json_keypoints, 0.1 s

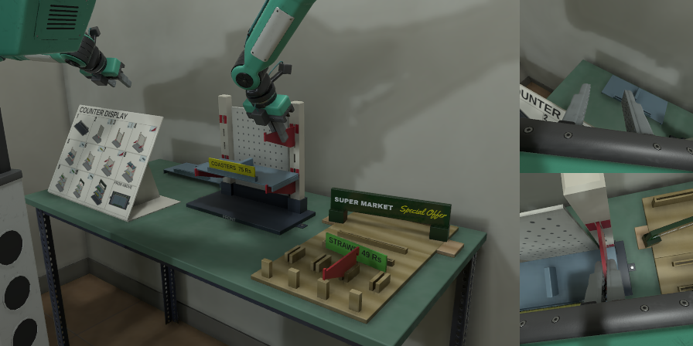R 362 -498 223, 51 -21 -83, -37 -93 0, 3. L 494 37 335, 86 1 -51, 0 -100 -1, 42. Base. Camera -771 -791 478, 91 28 -29, 29 -96 -2
{"right": {"points": [300.2, -472.9, 323.4, 366.0, -487.1, 223.5, 357.5, -508.4, 223.5]}, "left": {"points": [390.9, 36.3, 395.8, 494.5, 6.0, 334.8, 494.3, 68.4, 335.4]}, "base": [0.0, 0.0, 0.000]}

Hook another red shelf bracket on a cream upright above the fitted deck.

{"right": {"points": [302.0, -474.5, 318.5, 365.9, -488.7, 217.4, 358.2, -507.7, 217.3]}, "left": {"points": [390.9, 36.4, 395.8, 494.5, 6.1, 334.8, 494.3, 68.6, 335.4]}, "base": [0.1, 0.2, 0.000]}
